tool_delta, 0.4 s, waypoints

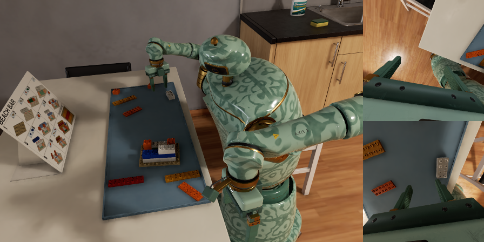R -146 699 1342, 1 100 -1, 87 0 49, 58. L 109 599 458, 0 100 0, -29 0 96, 110. Base. Camera 792, -3 56 83, 100 5 0

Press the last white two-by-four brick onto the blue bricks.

R515562528499501518500 L500500500 B500500500
